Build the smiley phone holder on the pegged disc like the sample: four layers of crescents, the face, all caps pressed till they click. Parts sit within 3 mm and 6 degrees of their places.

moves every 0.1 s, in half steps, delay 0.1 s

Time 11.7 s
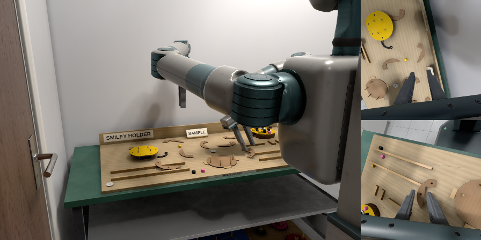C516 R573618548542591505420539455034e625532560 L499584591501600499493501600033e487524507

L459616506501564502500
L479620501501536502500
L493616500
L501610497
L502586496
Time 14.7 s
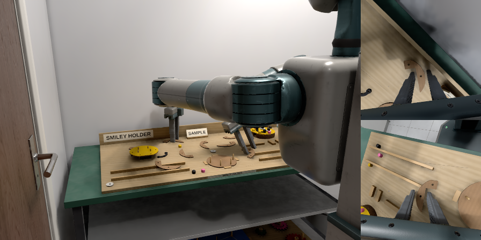C516 R575622549541591505420539454034e626535560 L491625593500600500537500593033e488547507

hold
hold
hold
R504498500500500500494 L502498496500500500494
hold
hold
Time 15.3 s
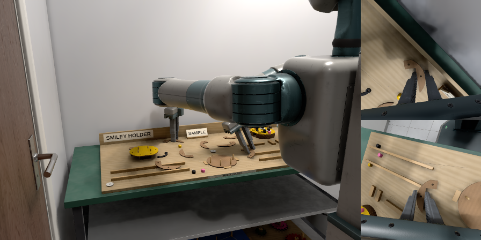C516 R575622549542591505420539454021e626535560 L491625593500600500536500593022e488548508

hold
hold
R501476497
R496454493499502503500
R474442476500508516500e507464500
R449450454503516531500
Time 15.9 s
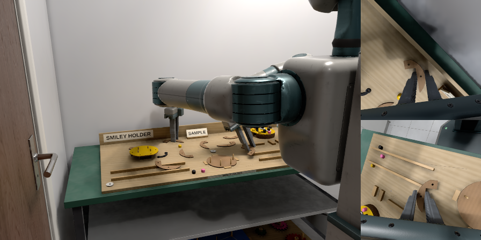C516 R574618548541591505420538454021e627533560 L491625593500600500536500593022e488548508

R416470424501526548500
R396488406500534561500
R402506412498532558500
R425516431497524544500
R456516459496514528500
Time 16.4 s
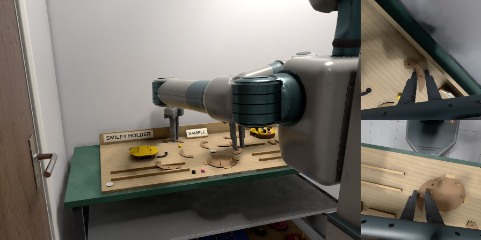C516 R557614534509600502405509471021e630531561 L491625592500600500536500593022e488548507

hold
hold
hold
R501500497
hold
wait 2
